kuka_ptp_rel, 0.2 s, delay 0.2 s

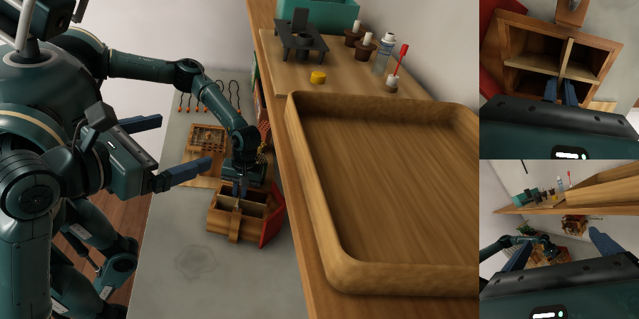R joints 23 56 49 128 -74 84 6, 341 -332 505, 78 62 -13, 61 -79 -7, 110. L joints 82 9 -96 71 -96 81 -44, 511 5 81, 1 0 -100, -96 29 -1, 11. Torso joints 407. Base. Camera 352 -792 822, 14 79 -60, 99 -10 11

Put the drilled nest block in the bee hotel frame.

L: GRIP(17.8)
